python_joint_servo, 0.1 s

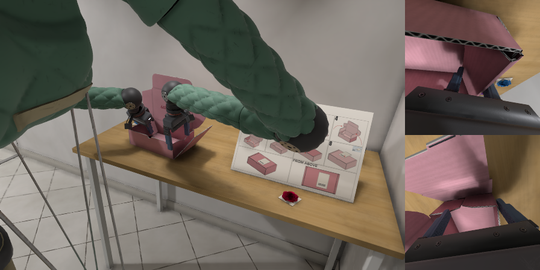R joints 38 35 -74 110 37 -85 -13, 598 -69 70, 16 0 -99, -98 12 -16, 105. L joints 23 36 -58 107 10 -75 52, 670 145 39, 50 6 -87, 10 99 13, 41. Torso joints 911. Base. Camera -229 -554 562, 82 38 -44, 43 -90 3
right.servo_j([0.661, 0.617, -1.298, 1.924, 0.638, -1.482, -0.228])
right.gripper.move(0.105)
left.servo_j([0.398, 0.625, -1.020, 1.865, 0.175, -1.315, 0.913])
left.gripper.move(0.041)
torso.move(0.911)
base.move(0.000, 0.000, 0.000)

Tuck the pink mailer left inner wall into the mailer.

right.servo_j([0.661, 0.614, -1.294, 1.908, 0.678, -1.485, -0.243])
right.gripper.move(0.103)
left.servo_j([0.385, 0.630, -1.017, 1.854, 0.158, -1.282, 0.925])
left.gripper.move(0.024)
